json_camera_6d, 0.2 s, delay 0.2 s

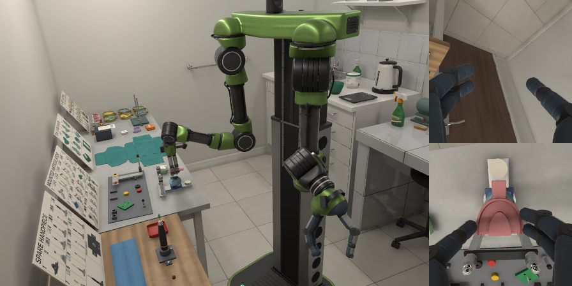R -206 129 1729, 8 91 40, 31 36 -88, 56, tips 0 -39 145, 12 32 147, -12 36 147. L 292 267 867, -1 97 -24, 79 -14 -60, 67, tips 0 42 145, 12 -42 147, -12 -41 147. Base. Camera 1705, -8 -91 -40
{"right": {"position": [-0.206, 0.129, 1.729], "rotation": [0.948, -0.195, 0.252, 0.308, 0.356, -0.882], "gripper": 0.056, "thumb": [0.000, -0.039, 0.145], "index": [0.012, 0.032, 0.147], "middle": [-0.012, 0.036, 0.147]}, "left": {"position": [0.292, 0.267, 0.867], "rotation": [0.618, 0.196, 0.761, 0.786, -0.140, -0.602], "gripper": 0.067, "thumb": [0.000, 0.042, 0.145], "index": [0.012, -0.042, 0.147], "middle": [-0.012, -0.041, 0.147]}, "base": [0.000, 0.000, 0.000]}

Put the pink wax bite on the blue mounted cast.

{"right": {"position": [-0.207, 0.129, 1.732], "rotation": [0.948, -0.195, 0.252, 0.308, 0.354, -0.883], "gripper": 0.041, "thumb": [0.000, -0.032, 0.145], "index": [0.012, 0.027, 0.146], "middle": [-0.012, 0.031, 0.146]}, "left": {"position": [0.291, 0.265, 0.869], "rotation": [0.619, 0.198, 0.760, 0.785, -0.143, -0.602], "gripper": 0.067, "thumb": [0.000, 0.042, 0.145], "index": [0.012, -0.042, 0.147], "middle": [-0.012, -0.042, 0.147]}, "base": [0.000, -0.001, 0.000]}
